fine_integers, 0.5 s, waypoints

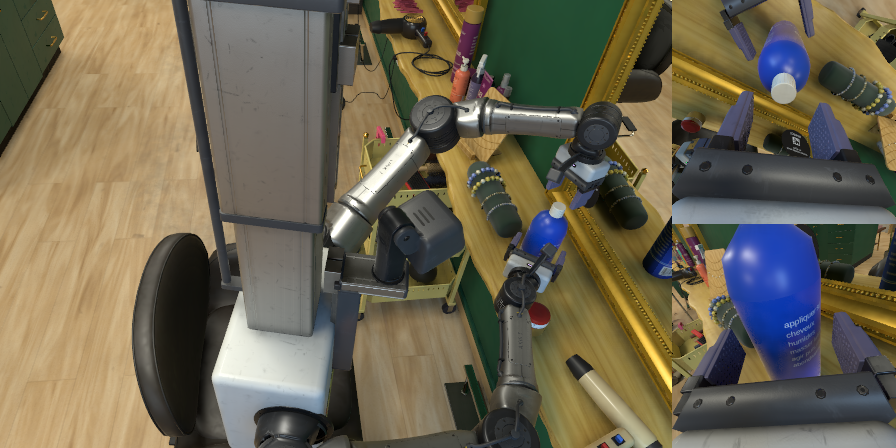R 530 360 138, 42 91 0, 91 -42 0, 94. L 545 392 294, 0 0 -100, -56 83 0, 60. Base. Camera 116 -496 1008, -6 70 -71, 99 13 5
52974,35977,13763,-15210,-9703,-15283,9377,54510,39202,29363,9277,-30009,66,6000,0,0,0

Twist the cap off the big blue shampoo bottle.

54620,39435,13788,-15225,-9693,-15289,9377,54488,39197,29369,9276,-30007,75,6000,-3,-1,-4
